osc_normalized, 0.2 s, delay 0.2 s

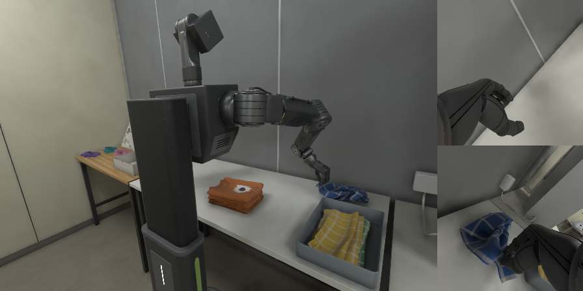R 577 -315 84, 5 -8 -100, -4 -100 7, 0, tips 13 28 105, 18 40 105, 4 41 107, -10 38 102, -23 40 91. L 542 295 214, 7 -6 -100, -97 22 -8, 41, tips 13 -12 105, 17 -66 105, 3 -67 105, -11 -67 102, -23 -69 92. Base. Camera -469 -522 547, 75 61 -25, 62 -78 -6

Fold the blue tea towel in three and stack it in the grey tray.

[0.004, -0.005, 0.156, 0.002, -0.003, 0.065, 1.00, 0.000, 0.000, 0.000, 0.000, 0.000, 0.000, 0.000, 0.000, 0.000, 0.000, 0.000, 0.000, 0.000, 0.000, 0.000, -0.005, -0.020, 0.024, -0.072, 0.021, 0.008, -0.05, 0.000, 0.000, 0.000, 0.000, 0.000, 0.000, 0.000, 0.000, 0.000, 0.000, 0.000, 0.000, 0.000, 0.000, 0.000, 0.000, 0.000, 0.000]
